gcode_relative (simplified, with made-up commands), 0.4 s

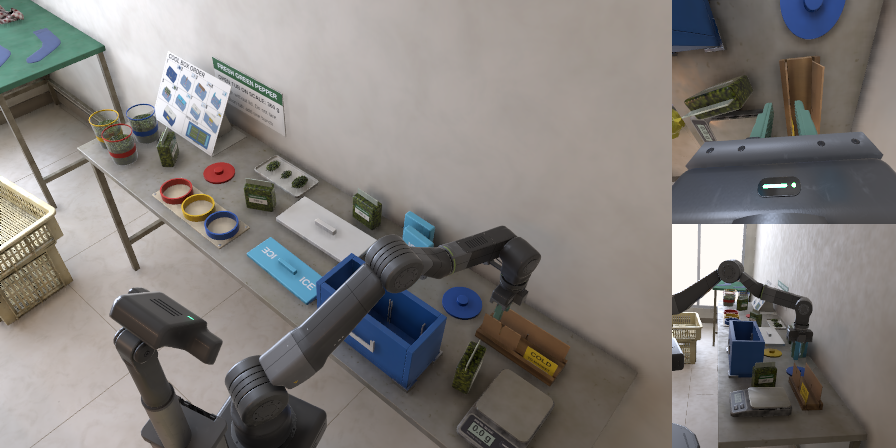R 606 -453 967, -1 1 -100, 95 -30 -1, 30. Base. Camera -438 -459 2261, 63 31 -71, 44 -90 0

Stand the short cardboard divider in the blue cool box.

G91 G1 X3.2 Y-7.0 Z-30.7 A-0.2 B0.0 C0.4 S30.5
